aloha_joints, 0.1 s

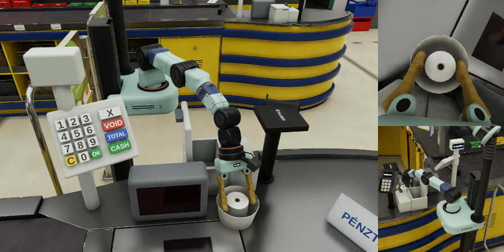R joints 62 78 35 -11 41 23, 280 -470 58, 10 -45 -89, -98 -21 0, 64. Torso joints 808. Camera 103 -988 651, 8 83 -55, 100 -9 0
[1.078, 1.354, 0.608, -0.196, 0.721, 0.394, 0.64, 0.808]

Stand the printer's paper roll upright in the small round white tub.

[1.077, 1.302, 0.654, -0.195, 0.727, 0.394, 0.64, 0.809]
